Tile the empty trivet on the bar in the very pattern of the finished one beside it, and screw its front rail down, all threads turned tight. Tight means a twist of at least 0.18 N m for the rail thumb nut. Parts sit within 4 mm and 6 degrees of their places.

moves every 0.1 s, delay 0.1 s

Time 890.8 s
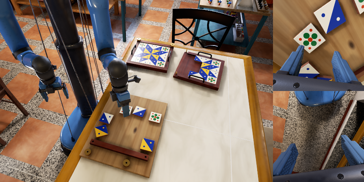C549 R395699408500600500597500522094e341665462 L482684375505599487540486409061e460661452

L462502464505507502500
L464503466506506503500
L468504469507505503500
L476505478506503502500
L485504486504502501500
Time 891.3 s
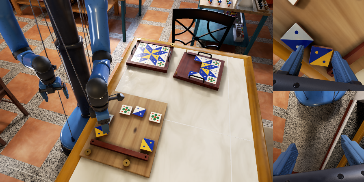C549 R395699408500600500597500522094e341665462 L465686358501600497531497405061e457654437

L493502494
L498500499
hold
L500500500500500500500
hold
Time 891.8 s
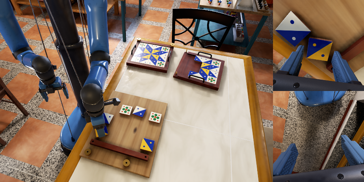C549 R395699408500600500597500522094e341665462 L462687356500600500530500405061e456651432

hold
L501505500
L502511500500499500500
L501513501
L500510501
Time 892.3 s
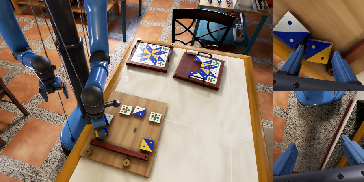C549 R395699408500600500597500522094e341665462 L462691355500600500531500405061e456652432

L500505500
L500502500
hold
L500500500500500500484
hold
hold
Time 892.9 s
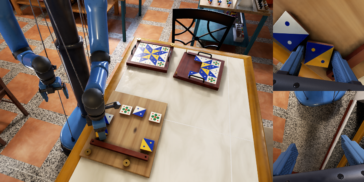C549 R395699408500600500597500522094e341665462 L462693355500600500531500405061e456652433

hold
hold
hold
L500498501500500500493
L500492501500500500504
L501486502499500500500
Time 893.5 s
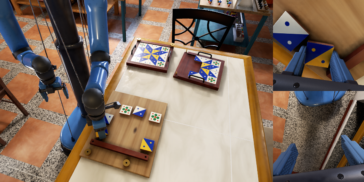C549 R395699408500600500597500522094e341665462 L462693356500600500531500405051e456652433

L509481508496499500500
L519479516493498499500
L529482526491497498500
L537487533490495498500
L541491536492494498500
